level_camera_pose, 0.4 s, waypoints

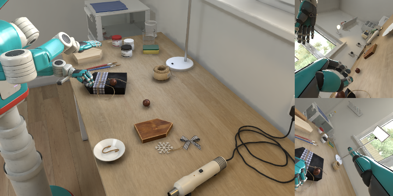R -233 475 989, 22 92 31, 50 -38 78, 19, tips 36 69 49, 18 95 64, 3 101 67, -11 96 64, -27 82 55. L -247 621 1017, 66 71 -26, -65 71 26, 4, tips 10 -24 82, 16 -38 83, 4 -38 83, -7 -26 44, -14 -26 39. Camera 708, 0 56 83, 100 1 0
R442619497522592531550462578019t500500500i500500500m500500500r500500500l500500500 L438655504566571474435571526004t500500500i500500500m500500500r500500500l500500500

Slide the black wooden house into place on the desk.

Ri500499500 L438659505566571474435571526003l501500499
